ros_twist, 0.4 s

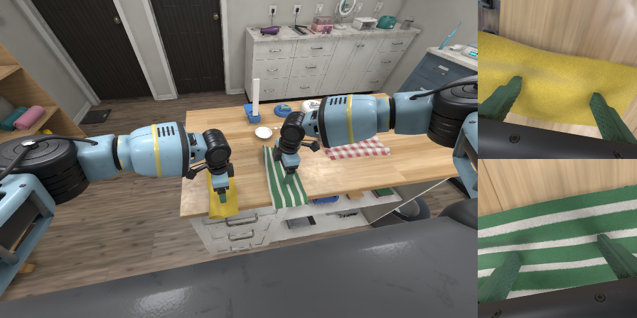R 497 -241 864, 0 -1 -100, -100 0 0, 100. L 458 -6 865, 0 0 -100, 100 1 0, 89. Base. Head -10 50. Camera 145 -13 1387, 63 -11 -77, -17 -99 0

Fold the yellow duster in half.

right_twist: {linear: {x: -0.012, y: 0.001, z: 0.006}, angular: {x: 0.00, y: 0.00, z: 0.00}}
right_gripper: {position: 0.100}
left_twist: {linear: {x: -0.018, y: 0.002, z: 0.002}, angular: {x: 0.00, y: 0.00, z: 0.00}}
left_gripper: {position: 0.089}
cmd_vel: {linear: {x: 0.000, y: 0.000}, angular: {z: 0.000}}
head: {pan: 0.00, tilt: 0.00}
